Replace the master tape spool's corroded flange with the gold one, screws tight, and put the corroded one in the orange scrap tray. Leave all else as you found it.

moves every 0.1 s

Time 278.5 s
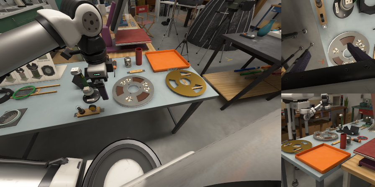C549 R464572320494600504479495598110e414534249

hold
B501498500
B502493500
B505487500
B508480500
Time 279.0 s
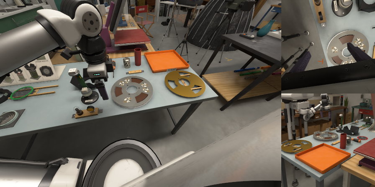C549 R464572320494600504479495598110e414535249

B511473500
B512468501
B514463501
B515460500
B516458500
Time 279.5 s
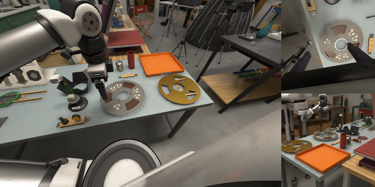C549 R464572320494600504479495598110e412535247

B516457500
B516457501
B516458501
B515461500
B514464500
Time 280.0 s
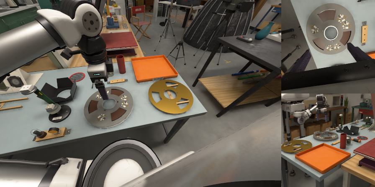C549 R464572320494600503479495598110e413534247

B512469500
B510474501
B507480500
B505487500
B502494500
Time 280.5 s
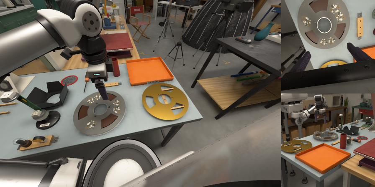C549 R463572320493600503479495598110e414534248

hold
hold
hold
hold
R493502509500504500460
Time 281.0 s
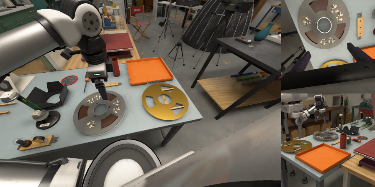C549 R463572320494600504479495598110e414534249

R484504519501510501460
R473504532504518504460
R467502540507524507500
R463501545510527509500
R463501546510528510461
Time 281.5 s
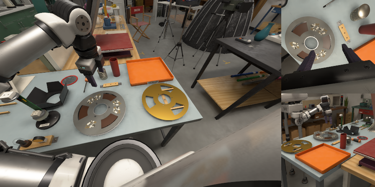C549 R448574339488598517517485597073e411542255

R462503546509529511500
R462505547506529511500
R462508546502529510500e496519520
R462509546499528510500
R463512544496528508500
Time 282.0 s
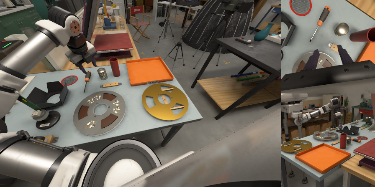C549 R429577362484595528564488576055e409551264

R464514543493527505500
R467516540490527501500
R469517537487526499500
R470518534485525497500
R472520532485524497500
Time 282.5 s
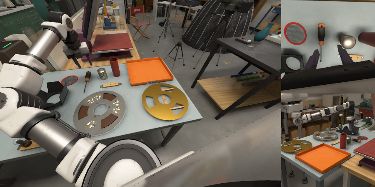C549 R413586381496599511591499540055e415555286

R475525529488521497500
R478530526491518498500
R481534521495513499500
R486534517498509500500
R492523510
